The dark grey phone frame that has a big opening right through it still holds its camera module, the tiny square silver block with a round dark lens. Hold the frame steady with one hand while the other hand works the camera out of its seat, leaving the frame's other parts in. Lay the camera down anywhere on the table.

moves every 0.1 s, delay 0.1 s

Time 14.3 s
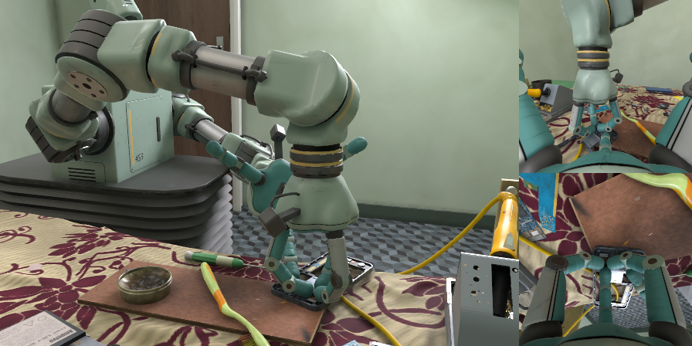C515 R516570373503600494461506592006t500489634i510506634m491505634e449501401 L509541387507466406412454510142t500609627i594446629m404444629e495563512

Rt500504496i494497495m505497495 Lm490495483
Lm490495483
Rt500504497i495497496 Lm490495483
Lm490495483
R500498501 Lm490495483
R500497501 Lm490495483
Lm490495483
R499495502 Lm490495483
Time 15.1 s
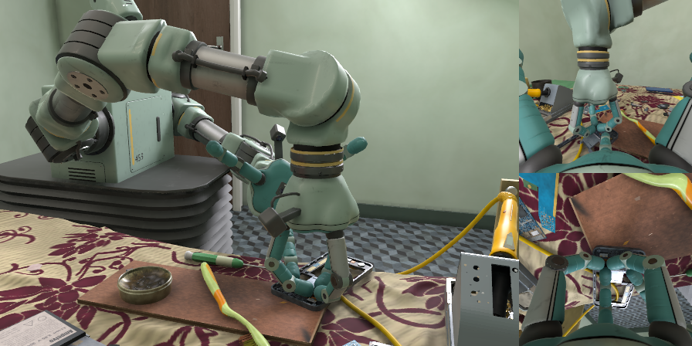C515 R516570373502600494461506592006t500489633i510506633m491505633e449501401 L509541387507466406412454510142t500609627i594446629m404445629e495563512

R499494501i494496496 Lm490495483
R499492501t500505497i493496495m506497496 Lm490495483
R499493501m507496496 Lm491495483
R499491501t500506496i492495494m507496495 Lm491495483
R499491501i491495493m508496494 Lm491495483
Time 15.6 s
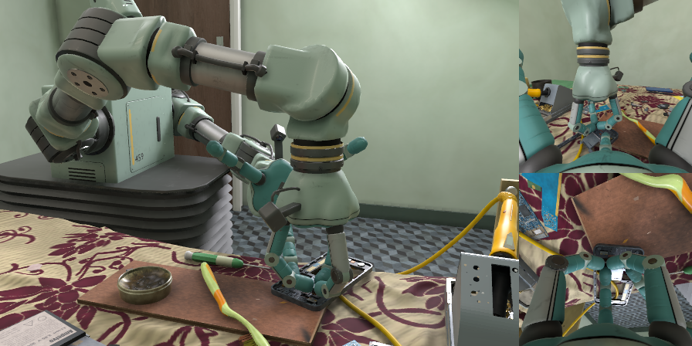C515 R516568373502600494460506592005t500489633i510505633m491505633e449500401 L509541387507466406412454510142t500609627i594446629m404445629e495563512

Rt500507495m509495493 Lm491495483
Ri489494492 Lm491495483
R500497501t500508494m510494492 Lm491495483
Ri488493491 Lm491495483
Rt500509493i487493490m511494491 Lm491495483
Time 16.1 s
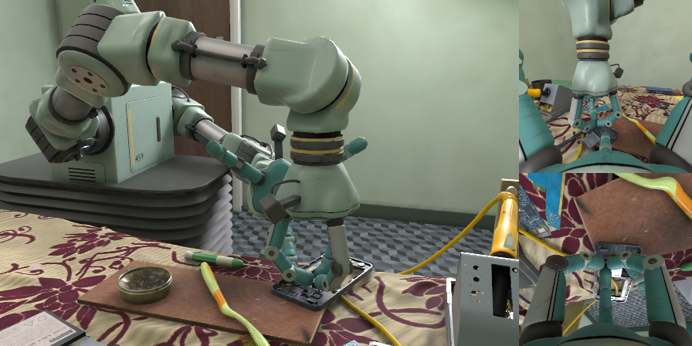C515 R516567373502600494461506592005t500489633i510505633m491505633e449499402 L509541387507466406412454510142t500609627i594446629m404445629e495563512

R499498501 Lt500495504i496502503m499500495
R498495501 L500499502i495503503m504502501
R497491500t500510493i486492489m512493490 L500496502i495503504m505503503
R495487499 L499490502t500495504i496502502
R492483499 L498486502i498501501m502501501
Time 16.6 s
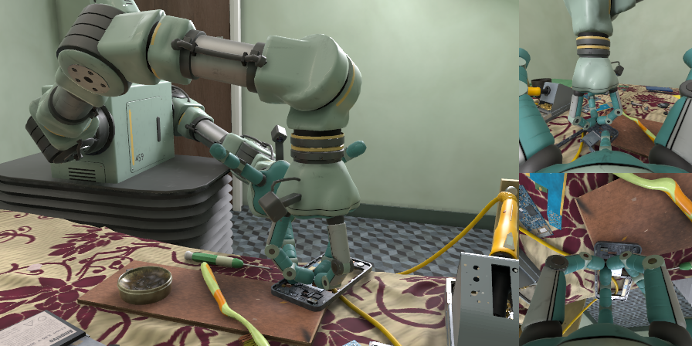C515 R516565373502600494461506592005t500489633i510505633m491505633e448498402 L509541387507467406412453510142t500605631i589448633m409447632e496563512

R486482500i486492488 L498482502t500499501i499501501
R480482501 L498479503t500494503i492505505m508504505
R473484503 L499478511500502500500t500499501i500501500m503501501
R466486507 L500479521500503500500t500496503i494503504m504502503
R459489513 L502483536500505500500t500502500i504498498m499500499
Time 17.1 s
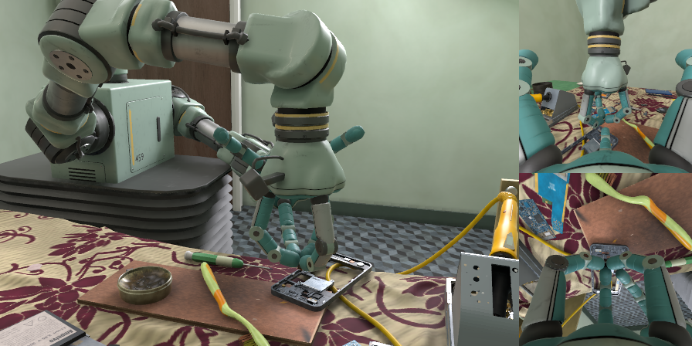C515 R510560372503600494461506592005t500489633i510505633m491505633e443494401 L509535387506468406412453510142t500599634i584452636m414450635e496562512

R453491519e449488486 L502488546500507500500t500501499i503498498m499500499
R447495526 L502492553499508500500
R444497531 L501495554499508500500t500501499
R444501536 L500497553500508500500
R445503540 L500498551500507500500
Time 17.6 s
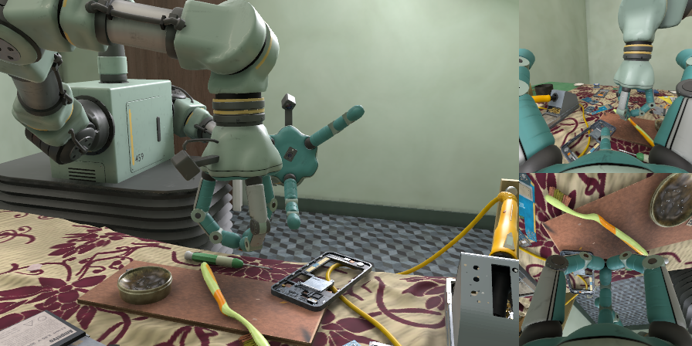C515 R492557380503600494461507592005t500489633i510505633m491505633e421488396 L511531403498467406414453518142t500600634i588450634m413450634e506566528

R447507543e450507491 L500499544500506500500
R449510544e455511491 L499500536500505500500
R453514543e462515491 L498500523
R459518540
R468521534 L498498505
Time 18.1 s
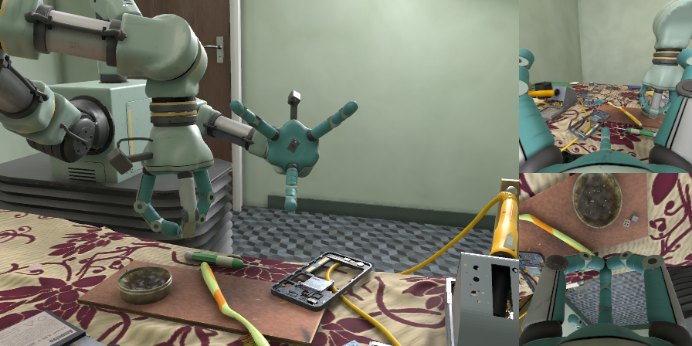C515 R469561397503600494461507592005t500489633i510505633m491505633e397492391 L511531420491468406415453525142t500601634i588450634m413450634e517562545

R477523526
R486521517
R492517510
R496511505
hold
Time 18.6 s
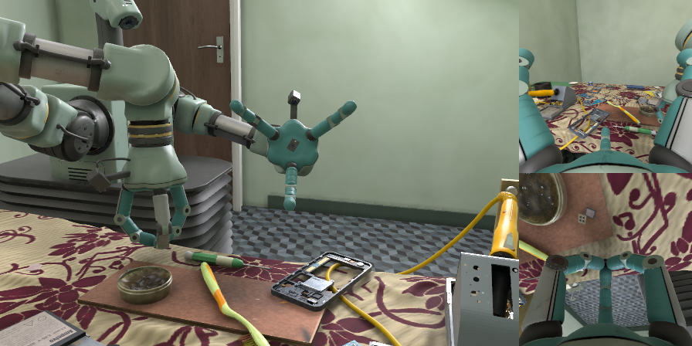C515 R462570406503600494461507592005t500489633i510505633m491505633e394497389 L511531421491468406415453525142t500601634i588450634m413450634e517561546

hold
hold
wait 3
R500498500 L497497502
hold
L497497503
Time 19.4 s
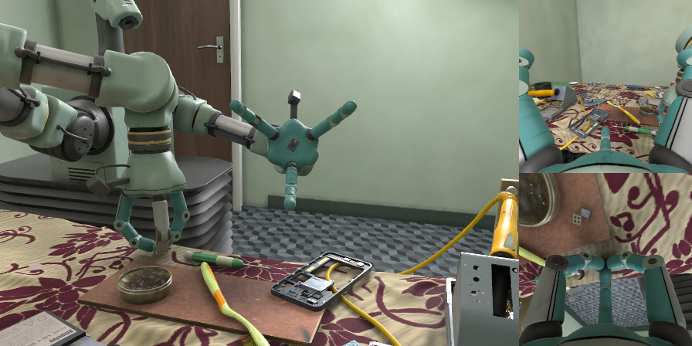C515 R462571406502600494461506592005t500489633i510505633m491505633e394497389 L511531421491468406415453525142t500601634i588450634m413450634e517561546

hold
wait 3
R499499501
R499501501
R499502501
R500503501
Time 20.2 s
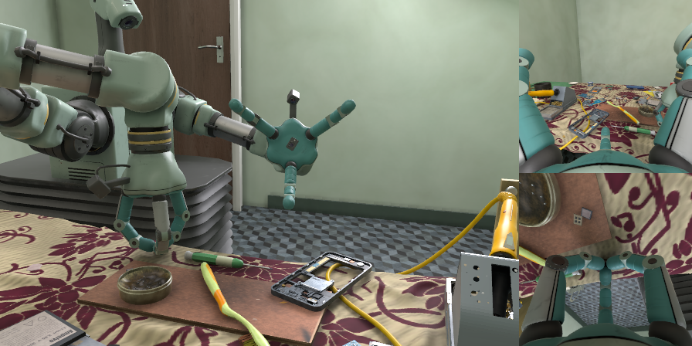C515 R462571406502600494461506592005t500489633i510505633m491505633e394497389 L511531421491468406415453525142t500601634i588450634m413450634e517562546

R500502501
R500502501
R499502501
R499502501
R499498501
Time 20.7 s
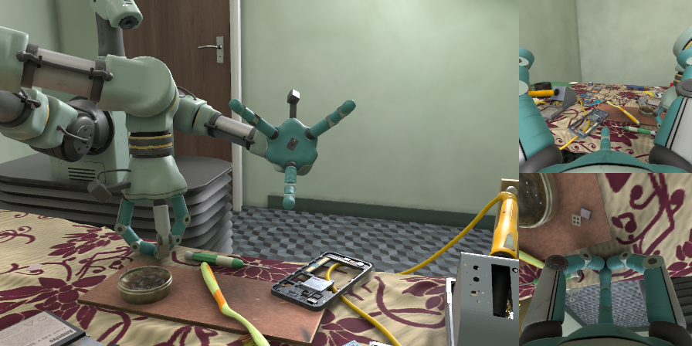C515 R462572406503600494461506592005t500489633i510505633m491505633e395498389 L511531421491468406415453525142t500601634i588450634m413450634e517562546

hold
hold
hold
hold
hold
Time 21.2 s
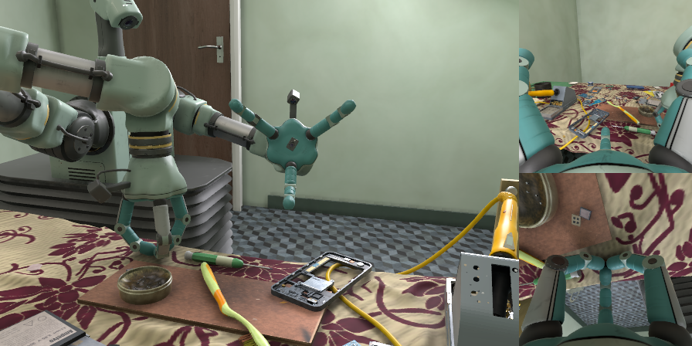C515 R462572406502600494461506592005t500489633i510505633m491505633e395498389 L511531421491468406415453525142t500601634i588450634m413450634e517562546

Rt500508494i489494491m509494493
Rt500503498i496498497m503498498
Rt500499500i501500500m499500500
Rt500498500i502501500m498501500
Rt500496500i503502500m497502500
Rt500493500i506503500m494504500
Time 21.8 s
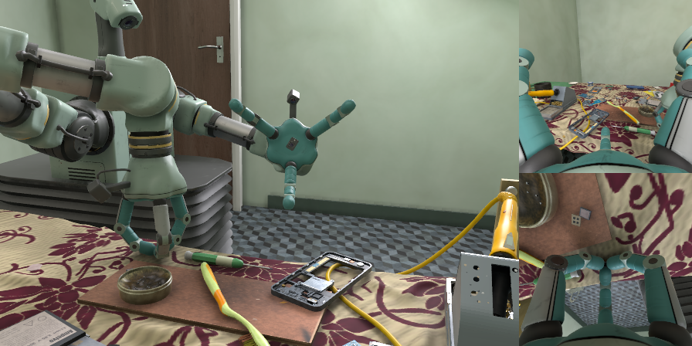C515 R462572406502600494461506592008t500488633i511506633m490506633e395497389 L511531421491468406415453525142t500601634i588450634m413450634e517562546

Ri504503500m495503500
Rt500497500i503502500
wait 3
R499497501
R499495501
R499491501
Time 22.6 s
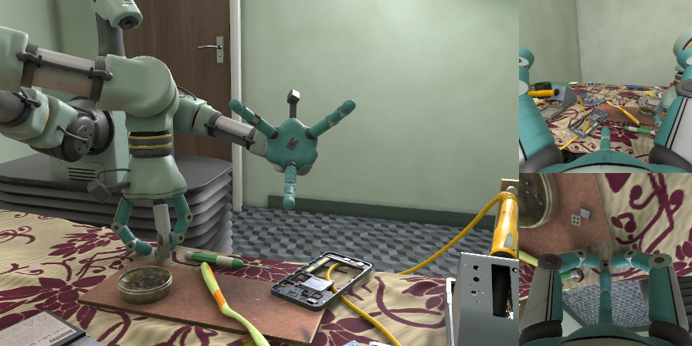C515 R462572406502600494461506592019t500482633i515509633m485509633e395497389 L511531421491468406415453525142t500601634i588450634m413450634e517562546

R499485501
R500476501
R500467501
R500461501
R499458501
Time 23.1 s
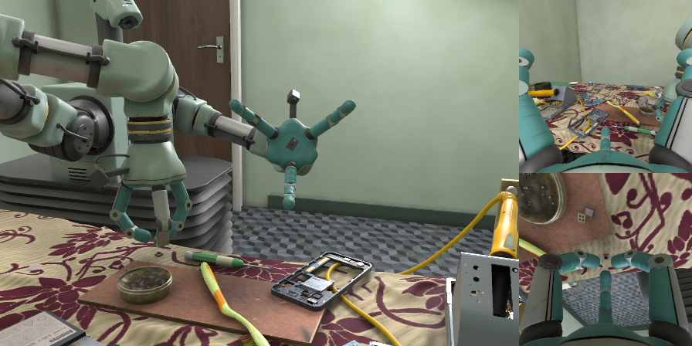C515 R462564406503600494461506592019t500482633i515509633m485509633e393493391 L511531421491468406415453525142t500601634i588450634m413450634e517562546

R499461501
R499467501
R499478501
hold
hold
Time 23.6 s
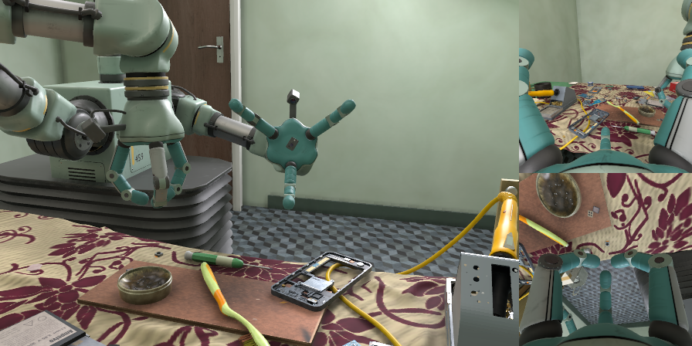C515 R462551406503600494461506592019t500482633i515509633m485509633e391487395 L511531421491468406415453525142t500601634i588450634m413450634e517562546

hold
hold
hold
hold
hold
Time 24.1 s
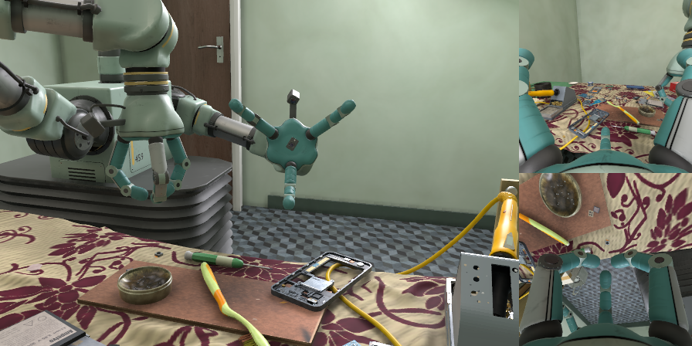C515 R462551406502600494461506592019t500482633i515509633m485509633e391487395 L511531421491468406415453525142t500601634i588450634m413450634e517562546

hold
hold
hold
hold
hold
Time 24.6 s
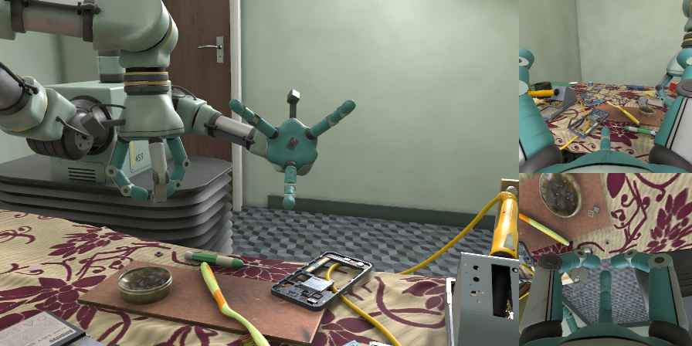C515 R462551406502600494461506592019t500482633i515509633m485509633e391487395 L511531421491468406415453525142t500601634i588450634m413450634e517562546

done
